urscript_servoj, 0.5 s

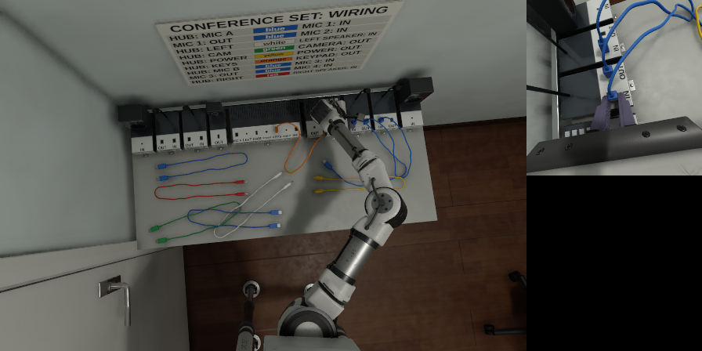R joints 38 99 -121 76 74 -79 126, 859 -188 50, 11 -57 -81, -99 -13 -3, 15. Torso joints 673. Base. Camera 489 109 1319, 13 1 -99, 4 -100 0
servoj([0.6676, 1.7212, -2.1182, 1.3264, 1.2911, -1.3733, 2.1915])
rq_move(221)
set_torso([0.673])
set_base([0.000, 0.000, 0.0000])

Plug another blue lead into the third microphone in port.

servoj([0.6746, 1.7218, -2.1142, 1.3316, 1.2919, -1.3653, 2.1828])
rq_move(190)
set_base([0.000, 0.000, -0.0002])
